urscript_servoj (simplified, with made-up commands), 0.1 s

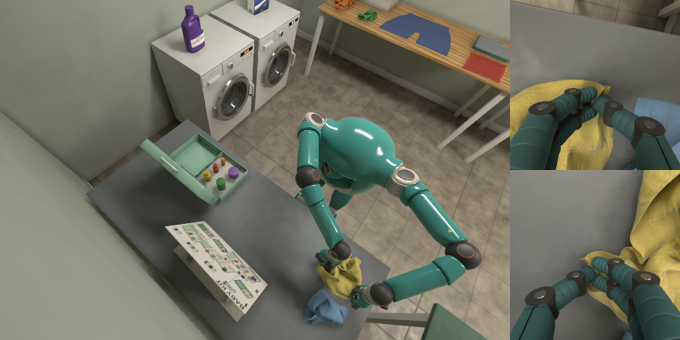R joints 132 5 -107 55 -59 69 151, 486 179 818, 0 1 -100, -15 99 1, 0, tips 0 -7 146, 12 4 147, -12 3 147. L joints 119 83 -109 96 -76 66 40, 526 361 818, 0 1 -100, 99 13 0, 0, tips 0 7 146, 12 -5 147, -12 -4 147. Torso joints 391. Base. Camera 875 19 1967, -42 -29 -86, -64 77 5
right: servoj([2.3032, 0.0816, -1.8597, 0.9653, -1.0245, 1.1959, 2.6354])
right: rq_move(255)
right: set_thumb([0.000, -0.007, 0.146])
right: set_index([0.012, 0.004, 0.147])
right: set_middle([-0.012, 0.003, 0.147])
left: servoj([2.0726, 1.4433, -1.8978, 1.6676, -1.3348, 1.1559, 0.7007])
left: rq_move(255)
left: set_thumb([0.000, 0.007, 0.146])
left: set_index([0.012, -0.005, 0.147])
left: set_middle([-0.012, -0.004, 0.147])
set_torso([0.391])
set_base([0.000, 0.000, 0.0000])

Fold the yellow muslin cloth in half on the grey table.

right: servoj([2.3293, 0.1425, -1.8429, 1.0216, -1.0226, 1.2201, 2.5659])
right: set_thumb([0.000, 0.007, 0.140])
right: set_index([0.012, -0.006, 0.143])
right: set_middle([-0.012, -0.008, 0.143])
left: servoj([2.1230, 1.4407, -1.8920, 1.6847, -1.3240, 1.1957, 0.7187])
left: set_thumb([0.000, -0.006, 0.140])
left: set_index([0.012, 0.005, 0.143])
left: set_middle([-0.012, 0.005, 0.143])
set_base([0.000, 0.000, 0.0001])
